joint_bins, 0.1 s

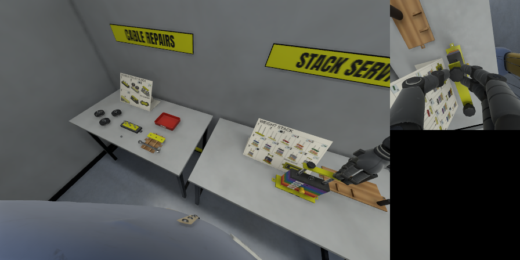R joints 109 67 -119 112 -77 3 -25, 651 -490 286, -1 1 -100, -93 37 1, 22, tips 0 -22 176, 15 22 178, -15 23 178. Torso joints 894. Base. Camera 127 23 887, 59 29 -75, 43 -90 -1

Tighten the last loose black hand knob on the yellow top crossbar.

127 129 130 128 128 128 165 12 128 128 128 128 128 128 128 128 128 128 128 128 128
